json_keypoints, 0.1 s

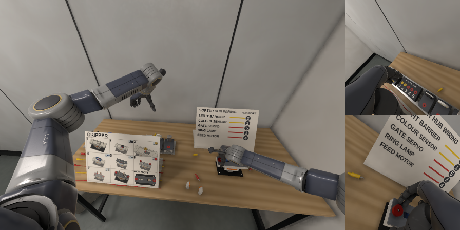R 601 -168 96, 0 -1 -100, 100 -4 0, 48, tips 16 8 124, 23 70 126, 6 71 125, -10 40 66, -22 40 58. L 636 285 384, 13 -8 -99, -36 -93 3, 96, tips 15 12 123, 21 -106 124, 4 -106 125, -13 -107 122, -28 -104 102. Base. Camera 119 20 755, 77 18 -61, 22 -98 0
{"right": {"points": [601.1, -166.8, 216.4, 567.3, -166.1, 96.3, 635.1, -169.1, 96.4], "thumb": [15.7, 7.6, 124.4], "index": [23.5, 70.2, 125.7], "middle": [6.3, 70.8, 125.3], "ring": [-9.9, 40.4, 65.8], "little": [-21.7, 39.7, 58.4]}, "left": {"points": [619.4, 295.3, 502.4, 614.6, 231.3, 385.6, 656.5, 339.4, 382.2], "thumb": [15.0, 12.0, 123.1], "index": [21.1, -105.7, 124.2], "middle": [4.0, -106.2, 125.3], "ring": [-12.6, -106.9, 121.5], "little": [-28.1, -104.4, 102.2]}, "base": [0.0, 0.0, 0.000]}

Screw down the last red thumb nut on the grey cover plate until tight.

{"right": {"points": [601.6, -167.1, 215.9, 574.6, -166.6, 95.9, 628.4, -168.9, 95.9], "thumb": [15.0, 21.2, 124.3], "index": [23.9, 70.7, 125.5], "middle": [6.8, 71.3, 125.5], "ring": [-10.0, 40.4, 65.8], "little": [-21.2, 39.7, 59.1]}, "left": {"points": [620.1, 294.9, 502.0, 615.2, 230.8, 385.2, 657.1, 338.9, 381.7]}}
